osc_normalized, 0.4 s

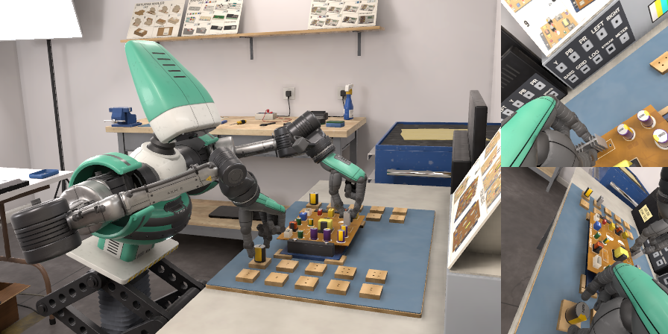R 462 -192 900, 0 3 -100, 27 96 3, 23, tips 15 20 125, 15 73 125, 7 43 74, -10 40 66, -22 39 59. L 613 -5 933, 3 0 -100, -100 -1 -3, 3, tips 15 -33 124, 17 -57 126, 7 -45 63, -10 -42 56, -22 -42 51. Base. Camera 834 -1153 1282, -37 91 -20, 93 37 -3

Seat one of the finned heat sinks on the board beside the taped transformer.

[0.000, 0.000, 0.000, 0.000, 0.000, 0.000, 0.53, 0.000, 0.000, 0.000, 0.000, 0.000, 0.000, 0.000, 0.000, 0.000, 0.000, 0.000, 0.000, 0.000, 0.000, 0.000, -0.002, -0.016, -0.007, 0.000, 0.000, 0.000, 1.00, 0.000, 0.000, 0.000, 0.000, 0.000, 0.000, 0.000, 0.000, 0.000, 0.000, 0.000, 0.000, 0.000, 0.000, 0.000, 0.000, 0.000, 0.000]
